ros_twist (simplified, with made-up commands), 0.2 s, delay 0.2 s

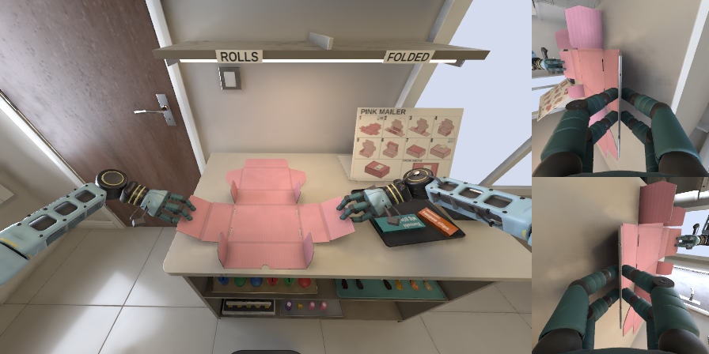R 495 -255 51, 0 79 -61, 0 61 79, 0, tips 19 -7 131, 19 7 131, -19 7 131, -19 -7 130. L 492 253 50, 0 -79 -61, 0 61 -79, 0, tips 18 7 131, 19 -9 131, -19 -9 131, -19 6 131. Base. Head 0 41. Camera 138 0 526, 75 0 -66, 0 -100 0

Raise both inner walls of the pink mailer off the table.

right_twist: {linear: {x: 0.000, y: 0.186, z: 0.129}, angular: {x: -1.23, y: 0.01, z: 0.00}}
right_gripper: {position: 0.000}
right_thumb: {thumb_x: 0.000, thumb_y: -0.005, thumb_z: 0.003}
right_index: {index_x: 0.000, index_y: 0.000, index_z: 0.000}
right_middle: {middle_x: 0.000, middle_y: 0.000, middle_z: 0.000}
right_ring: {ring_x: 0.000, ring_y: 0.000, ring_z: 0.000}
left_twist: {linear: {x: 0.000, y: -0.177, z: 0.123}, angular: {x: 1.24, y: 0.01, z: 0.01}}
left_gripper: {position: 0.000}
left_thumb: {thumb_x: 0.000, thumb_y: 0.000, thumb_z: 0.000}
left_index: {index_x: 0.000, index_y: 0.000, index_z: 0.000}
left_middle: {middle_x: 0.000, middle_y: 0.000, middle_z: 0.000}
left_ring: {ring_x: 0.000, ring_y: 0.000, ring_z: 0.000}
cmd_vel: {linear: {x: 0.000, y: 0.000}, angular: {z: 0.00}}
head: {pan: 0.00, tilt: 0.00}
